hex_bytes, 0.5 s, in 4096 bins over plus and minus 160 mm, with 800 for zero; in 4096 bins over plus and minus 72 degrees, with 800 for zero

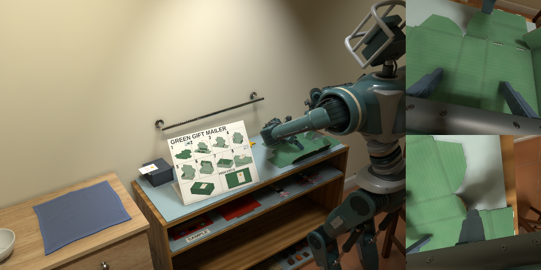R 557 937 1799, 1 100 0, 87 -1 49, 0. L 434 977 1728, 59 74 33, 49 0 -87, 109. Base. Camera 1765, -3 46 89, 100 7 0

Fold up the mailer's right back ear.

80063D865800800800FFF800800800800800800000801805802
